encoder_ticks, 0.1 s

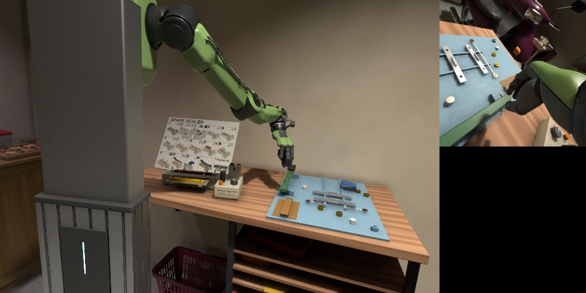R joints 34 33 46 -115 134, 409 -521 953, -4 0 -100, -95 -32 4, 13, tips 15 33 125, 24 61 125, 6 61 125, -10 40 66. Torso joints 869. Base. Camera -723 -425 1235, 97 16 -20, 17 -99 4
2438,2422,2571,744,3572,13,15,33,125,24,61,125,6,61,125,-10,40,66,869,0,0,2048

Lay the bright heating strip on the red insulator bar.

2439,2423,2565,748,3570,13,15,33,125,24,61,125,6,61,126,-10,40,66,869,41,-2,1979
